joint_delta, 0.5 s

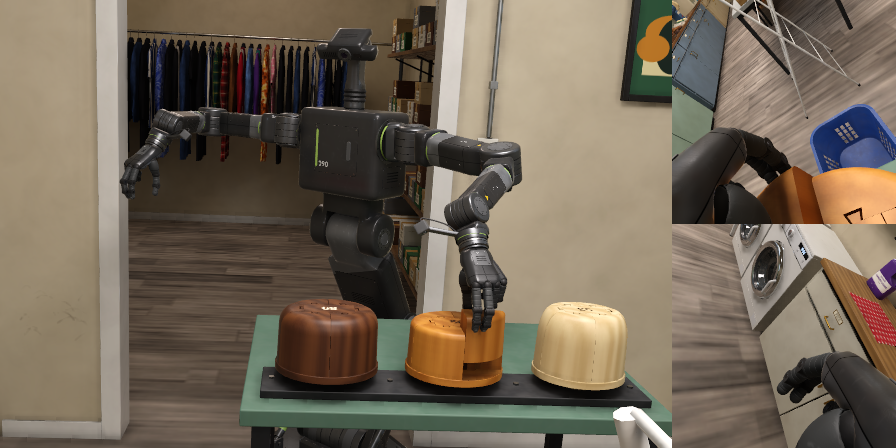R joints 94 89 -92 115 73 -59 31, 420 -419 263, 0 0 -100, 100 0 0, 70, tips 15 4 124, 24 89 125, 6 89 125, -10 41 66, -22 39 59. L joints 84 75 -100 66 62 -49 55, 481 681 167, 1 4 -100, -66 -75 -4, 47, tips 14 -15 125, 24 -78 125, 6 -77 126, -10 -43 56, -22 -41 51. Torso joints 386. Base. Camera 1750 1302 623, -78 -60 -20, -61 79 5

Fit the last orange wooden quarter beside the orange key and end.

R501500501500501499499501t500500500i500500500m500500500r500500499l500500499 L513496472497504513509511t500508499i500493500m500494500r500501502l500501501 B500500500
